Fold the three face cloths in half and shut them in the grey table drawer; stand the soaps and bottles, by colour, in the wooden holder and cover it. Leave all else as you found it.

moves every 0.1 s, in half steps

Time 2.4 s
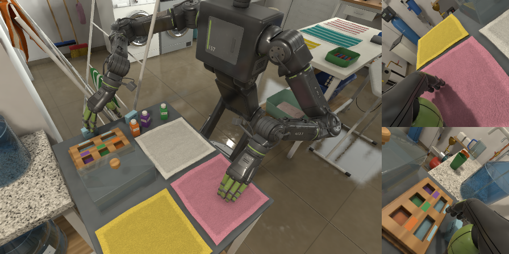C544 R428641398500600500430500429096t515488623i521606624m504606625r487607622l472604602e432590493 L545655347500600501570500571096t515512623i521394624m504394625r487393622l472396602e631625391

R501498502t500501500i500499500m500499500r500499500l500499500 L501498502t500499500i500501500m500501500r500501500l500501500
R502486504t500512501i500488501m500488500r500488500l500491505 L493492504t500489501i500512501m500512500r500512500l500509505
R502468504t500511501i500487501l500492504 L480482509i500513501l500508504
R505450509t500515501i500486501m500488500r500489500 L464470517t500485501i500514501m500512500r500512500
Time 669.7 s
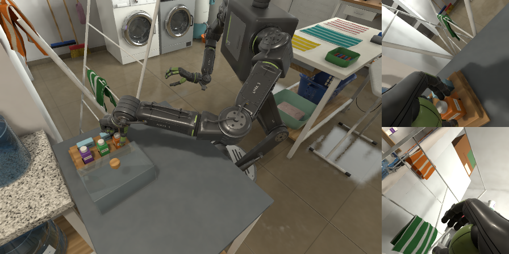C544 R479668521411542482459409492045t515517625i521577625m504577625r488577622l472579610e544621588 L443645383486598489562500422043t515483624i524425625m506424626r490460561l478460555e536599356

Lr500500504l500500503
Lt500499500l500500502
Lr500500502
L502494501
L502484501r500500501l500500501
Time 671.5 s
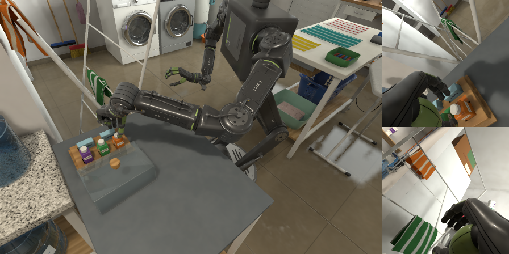C544 R479668521411542482459409492045t515517625i521577625m504577625r488577622l472579610e544621588 L443635383486598489562500422042t515482624i524425625m506425626r490460566l479461560e536595355

L511466457
L514464445
L516466434501498498500
L517474430
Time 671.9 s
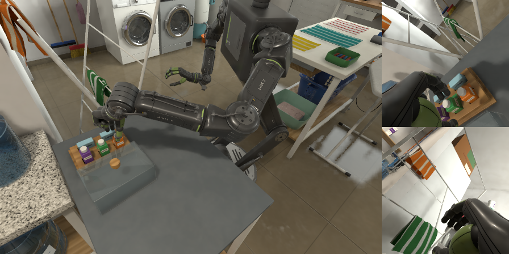C544 R479668521411542482459409492045t515517625i521577625m504577625r488577622l472579610e544621588 L446627371487598489563500422044t515483624i524424625m506424626r490460566l479461560e538591352

L517480430
L518484428
L518490428
L517498430
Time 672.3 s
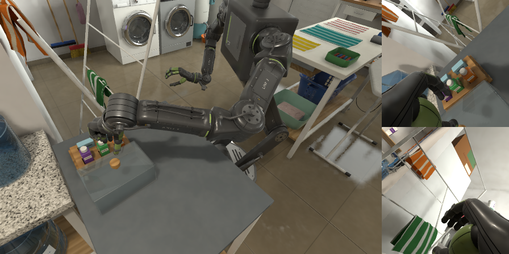C544 R479668521411542482459409492045t515517625i521577625m504577625r488577622l472579610e544621588 L449624355487599489563500422044t515483624i524424625m506424626r490460566l479461560e540589351

L515502443e503486495
L510502462
L506500480
hold
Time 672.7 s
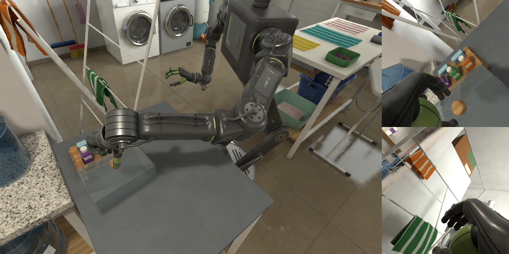C544 R479668521411542482459409492045t515517625i521577625m504577625r488577622l472579610e544621588 L451625346487599489563500422044t515483624i524424625m506424626r490460566l479461560e540587350

hold
hold
hold
hold
L501498503
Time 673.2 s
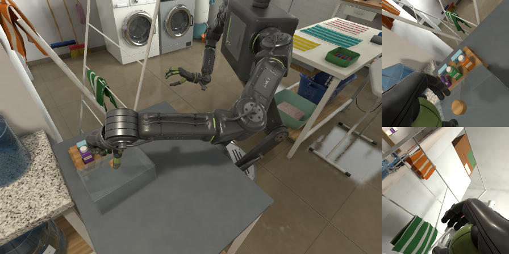C544 R479668521411542482459409492045t515517625i521577625m504577625r488577622l472579610e544621588 L451625346487599489563500422044t515483624i524424625m506424626r490460566l479461560e540587350

hold
hold
hold
L504500505502498501500t500501500i500499500m500499500
L506506506503498499500
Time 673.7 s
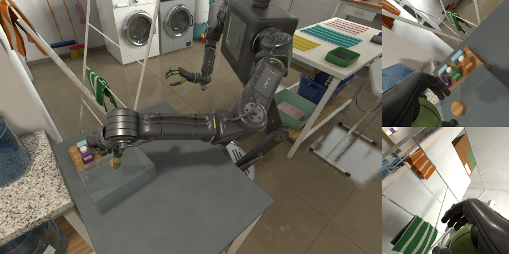C544 R479668521411542482459409492045t515517625i521577625m504577625r488577622l472579610e544621588 L451626346487599489563500423044t515483624i524424625m507424626r490460566l479461560e541587350

L506512506505498496500
L503516507505496496500
L501518506502496497500
L503518502
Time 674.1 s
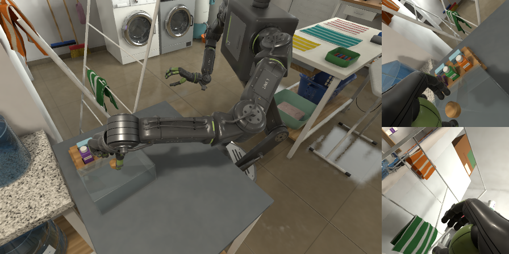C544 R479668521411542482459409492045t515517625i521577625m504577625r488577622l472579610e544621588 L451630347490599492565500424045t514483624i524423625m507423626r490460566l479461560e541589350

L502516501
L502510501
L502504501
hold
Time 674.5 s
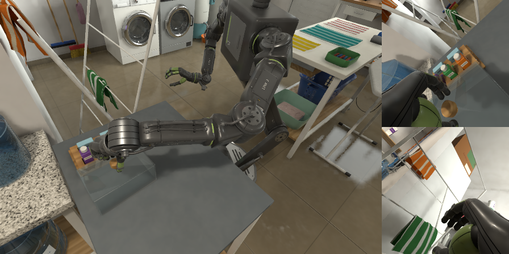C544 R479668521411542482459409492045t515517625i521577625m504577625r488577622l472579610e544621588 L451633347490599492565500424045t514483624i524423625m507423626r490460566l479461560e541590351

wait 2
Lt501495500i500505500m500506500
hold
Li500505500m500506500
Lt500496500i500505500m500506500
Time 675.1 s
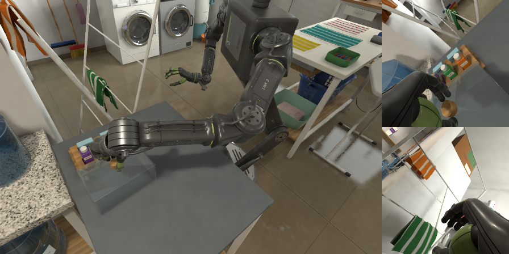C544 R479668521411542482459409492045t515517625i521577625m504577625r488577622l472579610e544621588 L451632347490599492565500424037t515480624i524427625m507428626r490460566l479461560e541590351

Lt500496500i500505500m500506500
Li500505500m500506500
Lt500496500i500505500m500506500
Lt500501500i500505500m500506500
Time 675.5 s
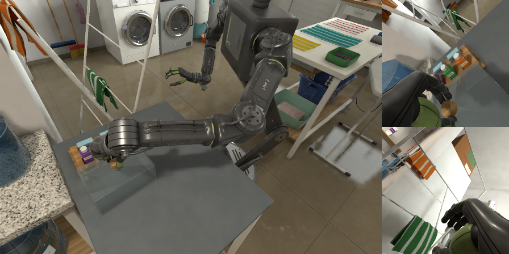C544 R479668521411542482459409492045t515517625i521577625m504577625r488577622l472579610e544621588 L451632347490599492565500424027t515476624i524433625m507435626r490460566l479461560e541590351

Li500505500m500501500
Li500505500
Lt500498500i500501500m500503499
Lt501486497i499505498m499508497r500500499l500500499
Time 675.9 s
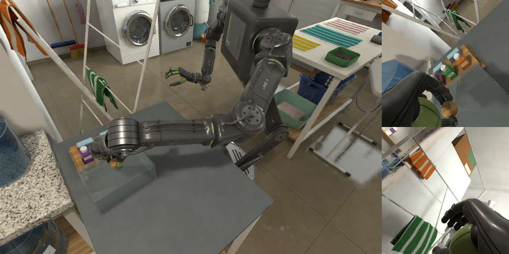C544 R479668521411542482459409492045t515517625i521577625m504577625r488577622l472579610e544621588 L451632347490599492565500424026t515478625i524437626m507437626r490460566l479461560e541590351

Lt502476494i498510496m499513495r500500497l500500497
Lt502472491i498513495m499514494l501500497
Lr500500497
Lt502473491i498514495m500514493r500500497l501499497
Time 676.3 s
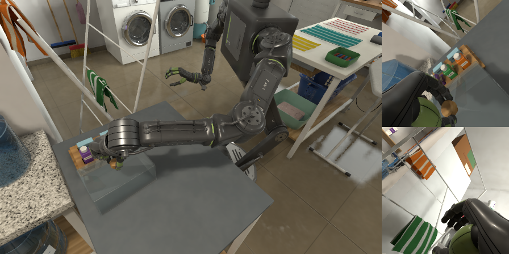C544 R479668521411542482459409492045t515517625i521577625m504577625r488577622l472579610e544621588 L451633347490599492565500424022t515475624i524438625m506438626r490460563l480461557e541590351

hold
Lr500500497
Lt501478494i497511497m499512495r500500497l500500498
Ll500500498
Lr499499497l500500498
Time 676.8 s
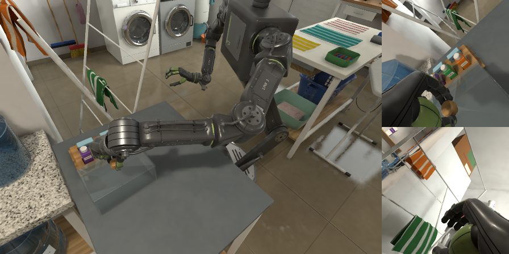C544 R479668521411542482459409492045t515517625i521577625m504577625r488577622l472579610e544621588 L451632347490599492565500424022t515475624i524438625m507438626r491460559l479460554e541590351

Li498511496l500499498
hold
hold
L502490501t502477493r500499499l500499499
L502482501
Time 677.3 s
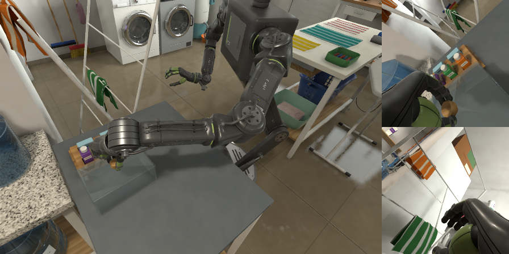C544 R479668521411542482459409492045t515517625i521577625m504577625r488577622l472579610e544621588 L451632347490599492565500424022t515476624i524438625m507438626r490459557l479459552e541590351

L502470501t503475492m499513494r500498499
L503464502t503474492i498512496
L502460504t503471490i498513495m499515493
L501460503t503468488i497515494m499516492
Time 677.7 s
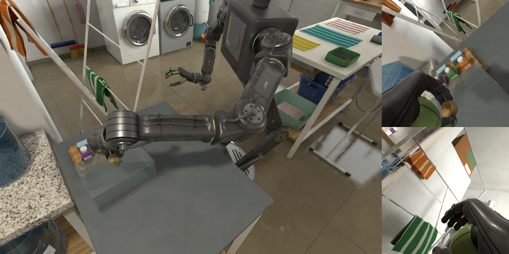C544 R479668521411542482459409492045t515517625i521577625m504577625r488577622l472579610e544621588 L451626347490599492565500424022t515475624i524438625m507438626r490457556l478458551e541588350

L501460503
L501462506t503469489
L498462506
L498462506
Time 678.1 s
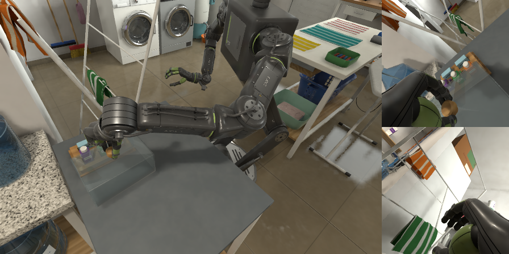C544 R479668521411542482459409492045t515517625i521577625m504577625r488577622l472579610e544621588 L451618348490599492565500424022t515475624i523438625m507438625r490457556l478458551e539585350

L499464509
L498466511
L496466514
L493468515
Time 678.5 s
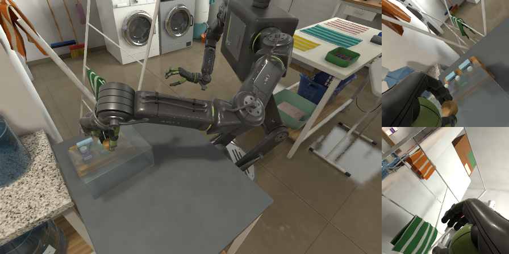C544 R479668521411542482459409492045t515517625i521577625m504577625r488577622l472579610e544621588 L450611350490599492565500424022t515475624i523438625m507438625r490457556l478458551e538582351

L493474515
L494482513
L499490509
hold
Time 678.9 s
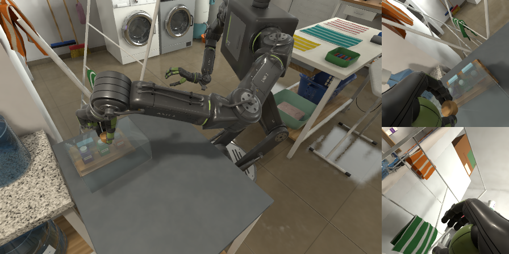C544 R479668521411542482459409492045t515517625i521577625m504577625r488577622l472579610e544621588 L448608352490599492565500424022t515475624i523438625m507438625r490457556l478458551e536581351

hold
L502496501
hold
hold
L497494508
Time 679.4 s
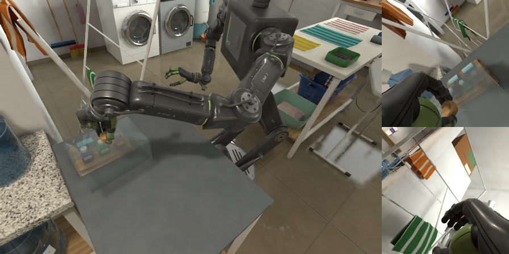C544 R479668521411542482459409492045t515517625i521577625m504577625r488577622l472579610e544621588 L448608352490599492565500424022t515475624i523438625m507438625r490457556l478458551e536581351

L492494516500502500500
L487494525
L482494531500502500500
L480494535
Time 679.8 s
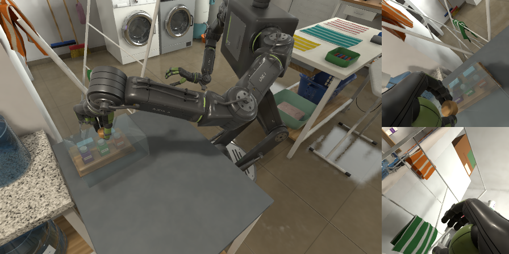C544 R479668521411542482459409492045t515517625i521577625m504577625r488577622l472579610e544621588 L446608356490599492564500424022t515475624i523438625m507438625r490457556l478458551e533581353

L479496532499502502500
L479496532i498514495e481494511
L479496532500502500500e484492514
L481494533500502500500
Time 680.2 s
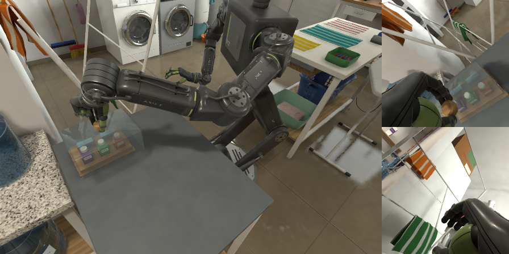C544 R479668521411542482459409492045t515517625i521577625m504577625r488577622l472579610e544621588 L440607363490599492563500422022t515475624i524438625m507438625r490457556l478458551e529580356

L479494532
L478496534
L478496534499502502500
L478496534
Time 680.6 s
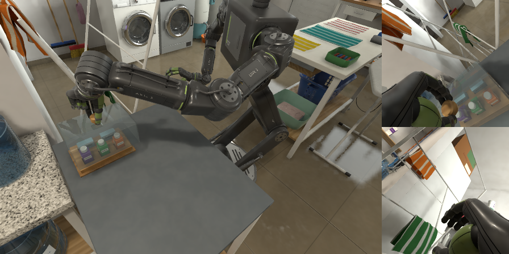C544 R479668521411542482459409492045t515517625i521577625m504577625r488577622l472579610e544621588 L436607369490599492563500422022t515475624i524438625m507438625r490457556l478458551e524579360

L478498534
L481498530500502500500
L481498530
L482502529
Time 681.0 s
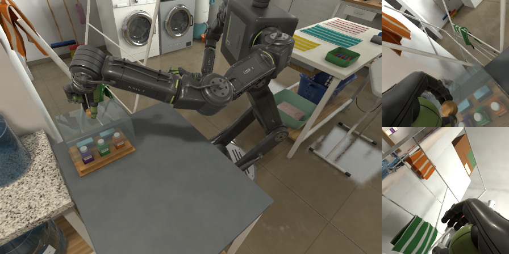C544 R479668521411542482459409492045t515517625i521577625m504577625r488577622l472579610e544621588 L430608377489599492561500421022t515475624i524438625m507438625r490457556l478458551e519579364

L485508524
L489518517
L495528508
L501532503
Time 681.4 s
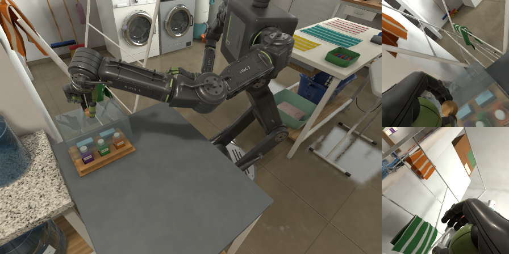C544 R479668521411542482459409492045t515517625i521577625m504577625r488577622l472579610e544621588 L427612381490599491561500421022t515475624i524438625m507438625r490457556l478458551e517581367

L502532501
L503534499
L502534501
L502528501
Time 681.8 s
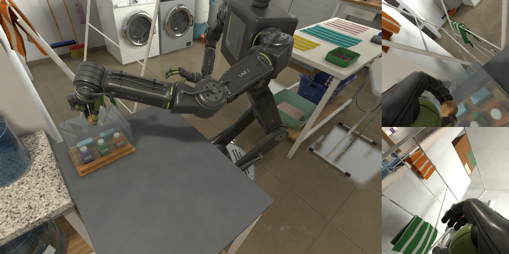C544 R479668521411542482459409492045t515517625i521577625m504577625r488577622l472579610e544621588 L427620381489599492561500421022t515475624i524438625m507438625r490457556l478458551e518585367

L504520500
L504510500
hold
hold
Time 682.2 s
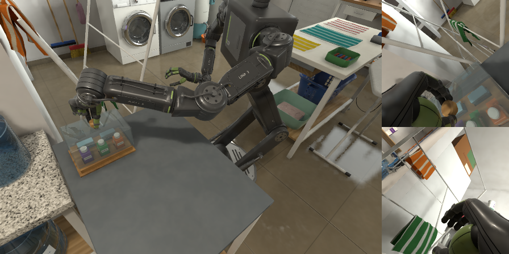C544 R479668521411542482459409492045t515517625i521577625m504577625r488577622l472579610e544621588 L427624381489599492561500421022t515475624i524438625m507438625r490457556l478458551e518587367

hold
L501496498
L499498497
L499500497
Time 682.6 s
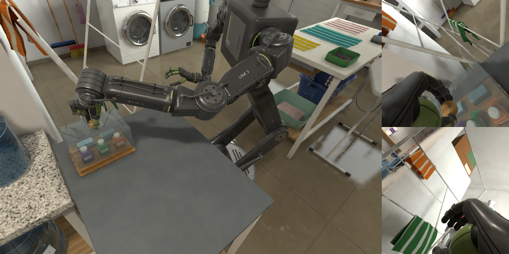C544 R479668521411542482459409492045t515517625i521577625m504577625r488577622l472579610e544621588 L427624381489599492561500421022t515475624i524438625m507438625r490457556l478458551e518586367

L499500497
L499500497
L501502498
L503504499
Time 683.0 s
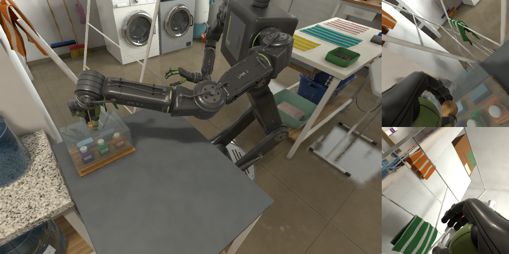C544 R479668521411542482459409492045t515517625i521577625m504577625r488577622l472579610e544621588 L426625380489599492561500421022t515475624i524438625m507438625r490457556l478458551e518587368

L504504500
L503504499
L503504499
L502504501t502468488i498513496m498517492
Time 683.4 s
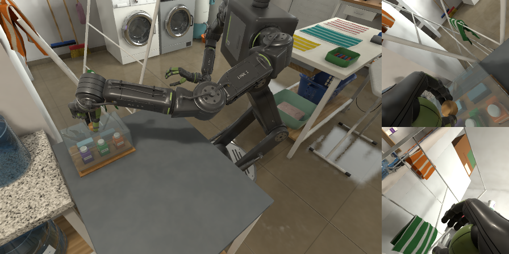C544 R479668521411542482459409492045t515517625i521577625m504577625r488577622l472579610e544621588 L426626380489599492561500421022t515475624i524438625m507438625r490457556l478458551e518587368

L503504502
L504504500
L503504499
L503504499
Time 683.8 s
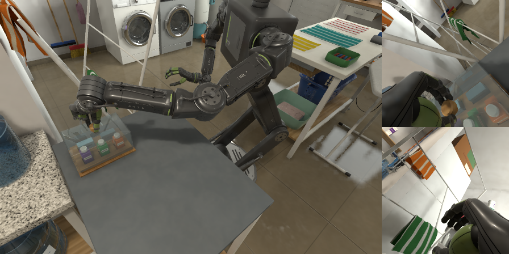C544 R479668521411542482459409492045t515517625i521577625m504577625r488577622l472579610e544621588 L427628380489599492561500421021t515474624i525437626m506438626r490457556l478458551e518588368

L502504501
L502502501
L502502501
L502504501
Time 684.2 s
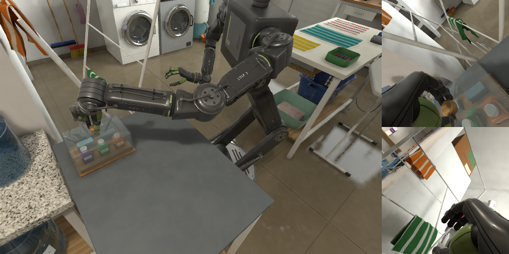C544 R479668521411542482459409492045t515517625i521577625m504577625r488577622l472579610e544621588 L426630380489599492561500421021t515474624i525437626m506438626r490457556l478458551e518589368

L503504499
L503504499
L502506501
L502496501
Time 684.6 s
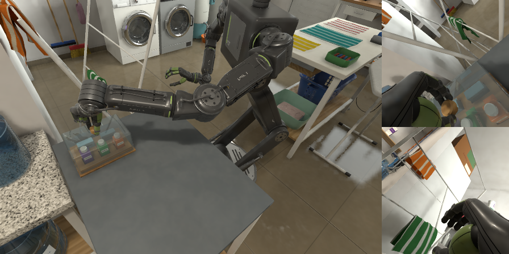C544 R479668521411542482459409492045t515517625i521577625m504577625r488577622l472579610e544621588 L426630380489599492561500421021t515474624i525437626m506439625r490457556l478458551e518589368

hold
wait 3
Lt502470489i497515495m500516493
L502498501t502473491i498513496m500515494
Lt501487497i499506498m500507497
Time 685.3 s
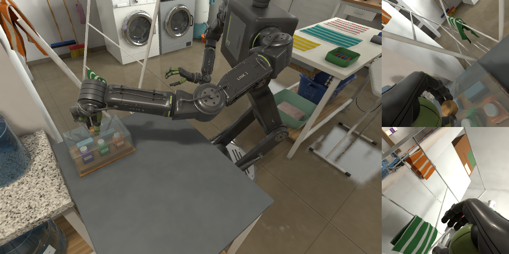C544 R479668521411542482459409492045t515517625i521577625m504577625r488577622l472579610e544621588 L426630380489599492561500421021t515474624i525438626m506439626r490457556l478458551e518589368

L503498502t500501500i500499500m499500500
Lt500502500i499497500m499497500
Lt500503500i500495500m500495500
Lt500510499i500486499m500485499r500501502l500501501
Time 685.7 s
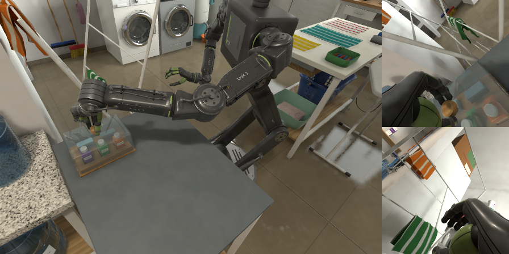C544 R479668521411542482459409492045t515517625i521577625m504577625r488577622l472579610e544621588 L426630380489599492561500421029t515478624i525434626m506435626r490457556l478458551e518589368

Lt500513499i500486499m500484499r500502506l501502505
Lt500507500i499490500m500489500r500501505l500501504
Lt500501500r500501503l500501503
Lm501500500r500500502l500500502
Lt500498500r500500502
Lr500500502
